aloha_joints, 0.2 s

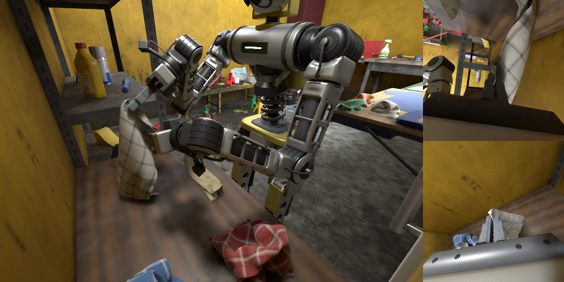R joints 45 1 -47 116 -6 -107 -118, 495 -10 1115, 81 3 -58, -15 -95 -26, 4. L joints 18 5 -5 105 70 -87 -57, 452 25 1026, 19 -92 -35, 98 17 7, 3. Torso joints 483. Base. Camera 580 517 1269, -46 -76 -46, -85 52 -2
[0.319, 0.081, -0.088, 1.835, 1.215, -1.510, -0.995, 0.03, 0.778, 0.014, -0.815, 2.022, -0.098, -1.874, -2.064, 0.03, 0.483, 0.000, 0.000, 0.000]

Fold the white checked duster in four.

[0.316, 0.097, -0.112, 1.882, 1.168, -1.474, -1.061, 0.00, 0.770, 0.018, -0.791, 2.038, -0.106, -1.874, -2.036, 0.00, 0.483, 0.000, 0.000, 0.000]
